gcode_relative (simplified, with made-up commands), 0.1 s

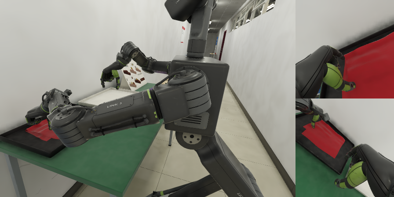R 430 -150 1004, 1 0 -100, 100 0 1, 43, tips 16 7 125, 15 86 126, 6 43 74, -10 40 66, -21 39 60. L 694 61 831, 19 -12 -97, -98 -6 -18, 49, tips 16 -3 124, 15 -90 126, 6 -44 75, -10 -40 66, -21 -39 60. Base. Camera 71 618 1235, 18 -93 -33, -98 -21 6

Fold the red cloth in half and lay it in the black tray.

T1 G91 G1 X0.0 Y0.0 Z0.0 A0.0 B0.0 C0.0 S42.4
T2 G91 G1 X-9.4 Y5.0 Z-0.2 A0.6 B2.5 C2.6 S49.7
